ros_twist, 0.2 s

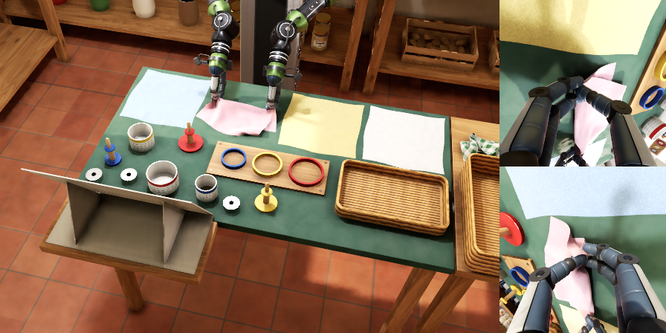R 419 -88 36, 36 0 -93, -93 0 -36, 0, tips 0 -3 141, 12 8 144, -12 9 144. L 419 102 36, 36 -1 -93, 93 0 36, 0, tips 0 -2 140, 12 -7 145, -12 3 143. Base. Camera 1642 294 1187, -63 -13 -76, -23 97 1

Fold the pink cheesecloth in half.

right_twist: {linear: {x: -0.042, y: 0.000, z: -0.013}, angular: {x: 0.02, y: -0.04, z: 0.00}}
right_gripper: {position: 0.000}
right_thumb: {thumb_x: 0.000, thumb_y: 0.000, thumb_z: 0.000}
right_index: {index_x: 0.000, index_y: 0.000, index_z: 0.000}
right_middle: {middle_x: 0.000, middle_y: 0.000, middle_z: 0.000}
left_twist: {linear: {x: -0.044, y: 0.001, z: -0.015}, angular: {x: 0.01, y: -0.03, z: 0.01}}
left_gripper: {position: 0.000}
left_thumb: {thumb_x: 0.000, thumb_y: 0.000, thumb_z: 0.000}
left_index: {index_x: 0.000, index_y: 0.000, index_z: 0.000}
left_middle: {middle_x: 0.000, middle_y: 0.000, middle_z: 0.000}
cmd_vel: {linear: {x: 0.000, y: 0.000}, angular: {z: 0.00}}
